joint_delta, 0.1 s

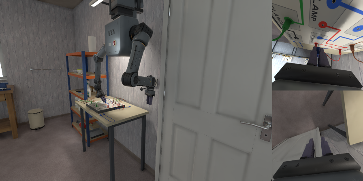R joints -27 9 -20 115 -25 -88 49, 218 -118 989, -4 3 -100, 4 100 3, 25. L joints -29 64 -56 63 -4 50 -2, 1 452 896, 17 -70 -70, 97 23 0, 11. Torso joints 716. Base. Camera -548 -1063 1355, 54 82 -20, 84 -55 2

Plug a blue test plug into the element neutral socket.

L519485489476489503492489 B500500500
